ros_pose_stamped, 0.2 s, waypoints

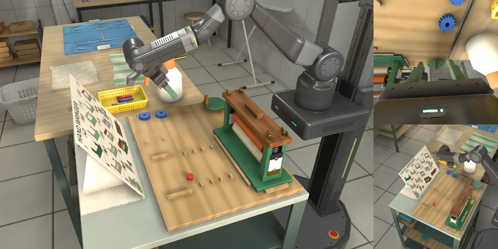R 621 -150 148, -54 -10 -84, 18 -98 0, 62. Base. Camera 873 911 741, -24 -79 -57, -95 30 -2
pose: {position: {x: 0.6205, y: -0.1502, z: 0.1477}, orientation: {x: 0.955, y: 0.086, z: -0.284, w: 0.028}}
gripper: {position: 0.0616}
base: {forward: 0.0000, left: 0.0000, turn_left: 0.000}

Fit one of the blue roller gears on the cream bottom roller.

pose: {position: {x: 0.6328, y: -0.1609, z: 0.1276}, orientation: {x: 0.939, y: 0.163, z: -0.298, w: 0.057}}
base: {forward: 0.0000, left: 0.0001, turn_left: 0.000}
